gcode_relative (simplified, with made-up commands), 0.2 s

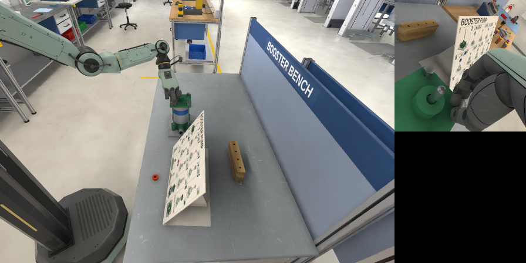R 707 -76 216, -1 -5 -100, -23 -97 5, 10, tips 16 37 148, 28 53 142, 10 80 150, -13 50 70. Base. Camera 317 -859 808, 42 60 -68, 84 -54 4

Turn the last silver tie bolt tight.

G91 G1 X0.0 Y0.0 Z0.0 A0.0 B0.0 C0.0 S31.6
M100 (thumb) 1.8 -0.9 0.5
M100 (index) 1.1 13.2 1.7
M100 (middle) -0.2 -2.3 0.2
M100 (ring) 0.0 -0.3 3.0
